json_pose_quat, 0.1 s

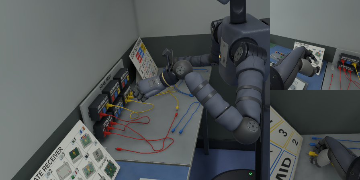R 370 -792 14, 59 -33 -74, -49 -87 0, 14, tips 15 26 124, 15 67 125, 7 43 74, -10 40 66, -22 39 59. L 533 276 384, 41 -52 -75, -89 -40 -21, 11, tips 15 -29 124, 15 -65 126, 6 -44 74, -10 -40 66, -21 -39 60. Base. Camera 474 1423 953, 6 -90 -43, -99 1 -15
{"right": {"position": [0.370, -0.792, 0.014], "rotation": [0.091, 0.903, -0.235, 0.348], "gripper": 0.014, "thumb": [0.015, 0.026, 0.124], "index": [0.015, 0.067, 0.125], "middle": [0.007, 0.043, 0.074], "ring": [-0.010, 0.040, 0.066], "little": [-0.022, 0.039, 0.059]}, "left": {"position": [0.533, 0.276, 0.384], "rotation": [0.103, 0.763, -0.539, 0.341], "gripper": 0.011, "thumb": [0.015, -0.029, 0.124], "index": [0.015, -0.065, 0.126], "middle": [0.006, -0.044, 0.074], "ring": [-0.010, -0.040, 0.066], "little": [-0.021, -0.039, 0.060]}, "base": [0.000, 0.000, 0.000]}

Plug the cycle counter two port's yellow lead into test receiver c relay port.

{"right": {"position": [0.370, -0.792, 0.011], "rotation": [0.090, 0.903, -0.236, 0.347], "gripper": 0.007, "thumb": [0.014, 0.031, 0.124], "index": [0.015, 0.062, 0.125], "middle": [0.007, 0.044, 0.073], "ring": [-0.010, 0.041, 0.065], "little": [-0.021, 0.039, 0.059]}, "left": {"position": [0.534, 0.275, 0.384], "gripper": 0.010, "thumb": [0.015, -0.028, 0.124], "middle": [0.006, -0.043, 0.074]}}
